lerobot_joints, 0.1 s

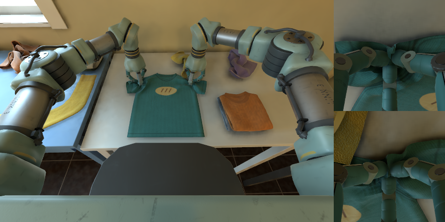R joints 93 18 -104 63 -111 96 -20, 619 -131 813, 0 0 -100, -82 -58 0, 3, tips 0 -11 141, 9 5 139, -8 4 139. L joints 84 20 -83 65 -134 112 -26, 615 142 814, 0 0 -100, 82 -57 0, 3, tips 0 11 141, 8 -4 140, -7 -4 140. Torso joints 258. Base. Head 0 54. Camera 100 0 1283, 58 0 -82, 0 -100 0
{"right_j1.pos": 93.1, "right_j2.pos": 17.8, "right_j3.pos": -103.6, "right_j4.pos": 63.1, "right_j5.pos": -110.7, "right_j6.pos": 96.0, "right_j7.pos": -20.1, "right_grip.pos": 2, "right_thumb_x.pos": 0.0, "right_thumb_y.pos": -11.0, "right_thumb_z.pos": 140.8, "right_index_x.pos": 8.5, "right_index_y.pos": 4.6, "right_index_z.pos": 139.2, "right_middle_x.pos": -7.5, "right_middle_y.pos": 3.5, "right_middle_z.pos": 139.3, "left_j1.pos": 83.9, "left_j2.pos": 20.4, "left_j3.pos": -83.3, "left_j4.pos": 65.4, "left_j5.pos": -133.6, "left_j6.pos": 111.8, "left_j7.pos": -26.4, "left_grip.pos": 2, "left_thumb_x.pos": 0.0, "left_thumb_y.pos": 11.3, "left_thumb_z.pos": 141.2, "left_index_x.pos": 7.5, "left_index_y.pos": -3.9, "left_index_z.pos": 139.6, "left_middle_x.pos": -7.4, "left_middle_y.pos": -3.5, "left_middle_z.pos": 139.5, "t1.pos": 258.4, "forward.pos": 0.0, "left.pos": 0.0, "turn_left.pos": 0.0, "pan.pos": 0.0, "tilt.pos": 54.3}

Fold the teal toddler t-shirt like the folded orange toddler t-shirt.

{"right_j1.pos": 93.2, "right_j2.pos": 17.8, "right_j3.pos": -103.6, "right_j4.pos": 63.0, "right_j5.pos": -110.7, "right_j6.pos": 96.1, "right_j7.pos": -20.1, "right_grip.pos": 0, "right_thumb_x.pos": 0.0, "right_thumb_y.pos": -5.2, "right_thumb_z.pos": 139.2, "right_index_x.pos": 1.6, "right_index_y.pos": 0.5, "right_index_z.pos": 136.6, "right_middle_x.pos": 1.4, "right_middle_y.pos": -0.5, "right_middle_z.pos": 135.7, "left_j1.pos": 83.9, "left_j2.pos": 20.4, "left_j3.pos": -83.3, "left_j4.pos": 65.4, "left_j5.pos": -133.6, "left_j6.pos": 111.8, "left_j7.pos": -26.4, "left_grip.pos": 0, "left_thumb_x.pos": 0.0, "left_thumb_y.pos": 9.3, "left_thumb_z.pos": 141.3, "left_index_x.pos": 3.6, "left_index_y.pos": -1.9, "left_index_z.pos": 139.8, "left_middle_x.pos": -4.4, "left_middle_y.pos": -2.5, "left_middle_z.pos": 139.8, "t1.pos": 258.4, "forward.pos": 0.0, "left.pos": 0.0, "turn_left.pos": 0.0, "pan.pos": 0.1, "tilt.pos": 54.3}
